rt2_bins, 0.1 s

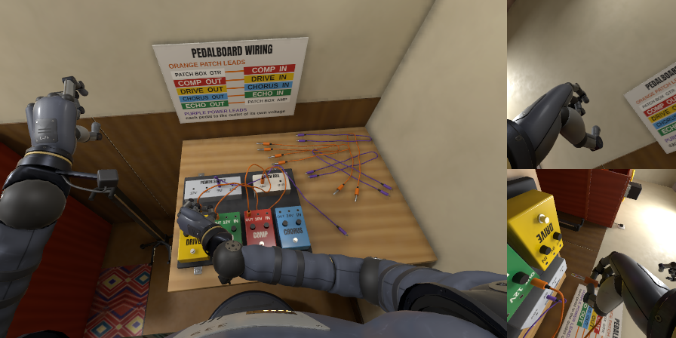R 415 115 167, 90 -9 -43, 11 99 1, 1, tips 18 35 106, 19 57 108, 7 45 63, -10 43 56, -22 42 51. L 521 286 437, 86 0 -51, -51 0 -86, 33, tips 16 -14 110, 15 -80 110, 6 -43 74, -10 -40 66, -21 -39 60. Base. Head -6 55. Camera 121 -7 746, 57 -6 -82, -11 -99 0

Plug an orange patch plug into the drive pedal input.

0 130 130 117 127 123 124 255 128 128 128 128 128 128 128 128 128 128 128 128 128 128 128 128 128 128 128 128 128 167 128 128 128 128 128 128 128 128 128 128 128 128 128 128 128 128 128 128 128 128
